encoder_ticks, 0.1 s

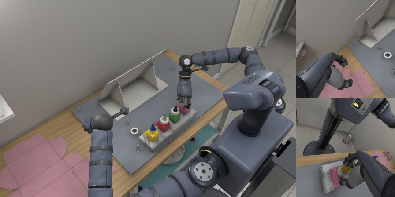R joints 95 45 -99 99 130 -81 -89, 431 -147 986, 0 0 -100, -72 69 0, 46, tips 15 16 124, 24 77 125, 6 77 125, -10 41 66, -22 39 59. L joints 103 80 -83 117 81 -75 33, 494 349 1112, 1 0 -100, -100 10 -1, 48, tips 15 -15 125, 24 -78 126, 6 -78 125, -10 -41 66, -21 -39 59. Torso joints 696. Base. Camera -85 600 1985, 50 -45 -74, -67 -74 1
3128,2562,917,3173,3526,1131,1041,46,15,16,124,24,77,125,6,77,125,-10,41,66,-22,39,59,3220,2953,1101,3378,2970,1199,2427,48,15,-15,125,24,-78,126,6,-78,125,-10,-41,66,-21,-39,59,696,0,0,2048

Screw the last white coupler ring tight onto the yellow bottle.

3127,2546,918,3159,3525,1105,1018,46,14,15,124,24,77,125,6,77,125,-10,41,66,-21,39,59,3220,2952,1101,3378,2970,1198,2427,47,15,-15,125,24,-78,126,6,-79,126,-10,-41,66,-21,-39,59,697,0,0,2048
